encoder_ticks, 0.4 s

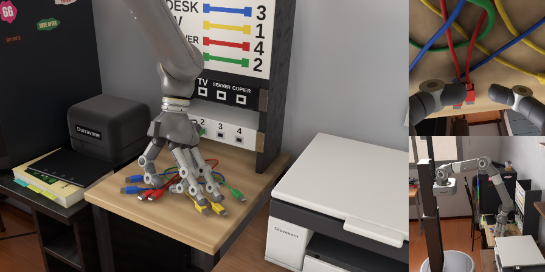R joints 19 69 -7 84 -23 53 66, 501 -263 13, -36 -9 -93, -6 -99 12, 23, tips 0 -23 157, 30 122 159, 0 23 160, -30 124 158. Torso joints 913. Camera -58 -725 495, 76 49 -44, 54 -84 0
2261,2835,1969,3001,1790,2649,2798,23,0,-23,157,30,122,159,0,23,160,-30,124,158,913

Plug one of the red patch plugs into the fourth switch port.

2254,2835,1966,3003,1789,2651,2804,26,0,-26,160,30,125,157,0,23,160,-30,125,157,913
